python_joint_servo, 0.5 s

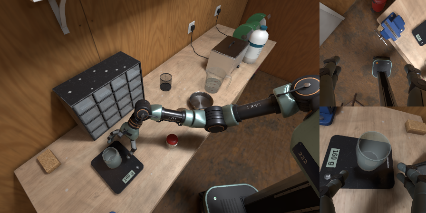R joints 46 11 60 -150 74 -148, 755 -261 88, 54 31 -79, 72 -65 23, 100, tips 0 -59 146, 12 58 147, -12 58 147. L joints 112 0 4 0 -115 90, 659 237 434, -1 0 -100, 0 -100 0, 126, tips 0 75 145, 12 -74 147, -12 -74 147. Torso joints 746. Camera 589 82 793, -5 -63 -77, -100 8 -1
right.servo_j([0.794, 0.188, 1.051, -2.625, 1.298, -2.577])
right.gripper.move(0.100)
right.move_thumb(0.000, -0.059, 0.146)
right.move_index(0.012, 0.058, 0.147)
right.move_middle(-0.012, 0.058, 0.147)
left.servo_j([1.951, 0.000, 0.063, 0.000, -2.015, 1.571])
left.gripper.move(0.126)
left.move_thumb(0.000, 0.075, 0.145)
left.move_index(0.012, -0.074, 0.147)
left.move_middle(-0.012, -0.074, 0.147)
torso.move(0.746)

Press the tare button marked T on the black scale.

right.servo_j([0.753, 0.227, 1.122, -2.587, 1.332, -2.570])
right.move_thumb(0.000, -0.059, 0.145)
right.move_middle(-0.012, 0.059, 0.147)
left.servo_j([1.951, -0.001, 0.063, -0.001, -2.014, 1.571])
